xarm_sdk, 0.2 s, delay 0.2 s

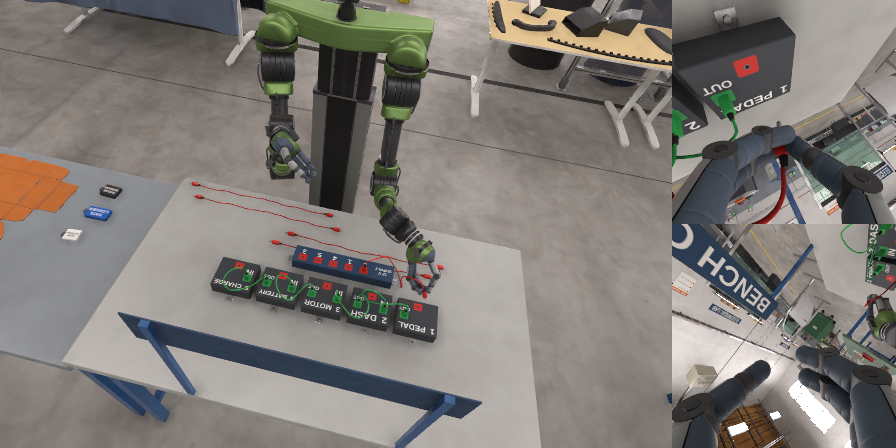R 569 17 448, 68 71 -17, -60 41 -69, 23, tips 0 -21 146, 12 19 147, -12 20 146. L 654 431 154, 71 34 -62, 4 86 52, 0, tips 0 10 144, 12 1 143, -12 -13 147. Base. Camera 1325 208 1203, -63 -8 -78, -22 97 8
right.set_servo_cartesian([568.6, 16.6, 447.6, -104.0, 44.7, -53.7])
right.set_gripper_position(157)
right.move_thumb(0.0, -20.9, 145.5)
right.move_index(11.5, 19.0, 146.6)
right.move_middle(-11.5, 20.0, 146.5)
left.set_servo_cartesian([653.6, 430.7, 154.1, 140.3, 36.2, 151.3])
left.set_gripper_position(0)
left.move_thumb(0.0, 10.2, 144.4)
left.move_index(11.5, 0.9, 142.5)
left.move_middle(-11.5, -12.8, 147.0)
base.move(0.0, 0.0, 0.0)

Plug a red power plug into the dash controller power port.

right.set_servo_cartesian([568.5, 16.5, 447.6, -104.1, 44.7, -53.7])
right.set_gripper_position(161)
right.move_thumb(0.0, -21.2, 145.5)
right.move_index(11.5, 19.3, 146.7)
right.move_middle(-11.5, 20.1, 146.5)
left.set_servo_cartesian([644.9, 311.9, 134.2, 164.6, 39.7, 164.5])
left.set_gripper_position(4)
left.move_thumb(0.0, -10.9, 133.0)
left.move_index(11.5, 9.1, 138.2)
left.move_middle(-11.5, 8.1, 137.5)
base.move(0.0, 0.2, 0.0)
